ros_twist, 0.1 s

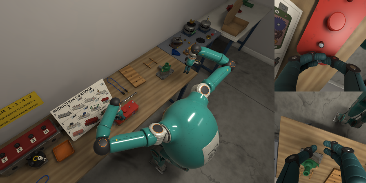R 303 -393 205, 1 1 -100, -38 92 0, 16, tips 0 -17 146, 12 16 147, -12 16 146. L 403 290 68, -1 0 -100, -88 -48 1, 0, tips 0 11 130, 12 4 125, -12 -13 132. Base. Camera -86 577 1195, 42 -41 -81, -68 -73 2

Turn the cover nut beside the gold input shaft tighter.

right_twist: {linear: {x: 0.000, y: 0.000, z: 0.000}, angular: {x: 0.00, y: 0.00, z: 0.00}}
right_gripper: {position: 0.017}
right_thumb: {thumb_x: 0.000, thumb_y: 0.000, thumb_z: 0.000}
right_index: {index_x: 0.000, index_y: 0.000, index_z: 0.000}
right_middle: {middle_x: 0.000, middle_y: 0.000, middle_z: 0.000}
left_twist: {linear: {x: 0.000, y: 0.000, z: 0.000}, angular: {x: 0.01, y: -0.01, z: -0.67}}
left_gripper: {position: 0.000}
left_thumb: {thumb_x: 0.000, thumb_y: 0.000, thumb_z: 0.000}
left_index: {index_x: 0.000, index_y: 0.000, index_z: 0.000}
left_middle: {middle_x: 0.000, middle_y: 0.000, middle_z: 0.000}
cmd_vel: {linear: {x: 0.000, y: 0.000}, angular: {z: 0.00}}
